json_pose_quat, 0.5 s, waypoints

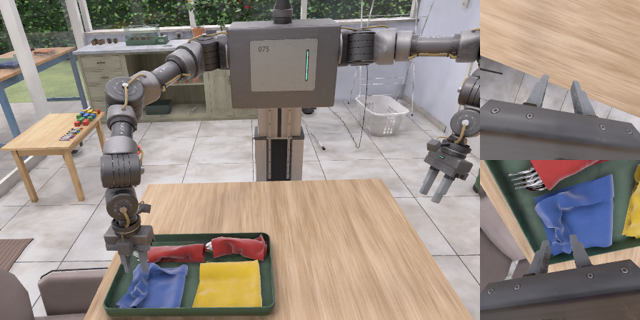R 628 -406 88, 6 0 -100, 0 100 0, 36. L 457 393 202, 18 -33 -93, -97 -19 -12, 41. Base. Camera 1267 -65 756, -88 -7 -48, -6 100 -4
{"right": {"position": [0.628, -0.406, 0.088], "rotation": [0.028, 0.000, 1.000, 0.000], "gripper": 0.036}, "left": {"position": [0.457, 0.393, 0.202], "rotation": [0.067, 0.751, -0.632, 0.179], "gripper": 0.041}, "base": [0.000, 0.000, 0.000]}

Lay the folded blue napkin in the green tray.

{"right": {"position": [0.625, -0.402, 0.097], "rotation": [0.034, 0.000, 0.999, 0.001]}, "left": {"position": [0.457, 0.393, 0.201]}}
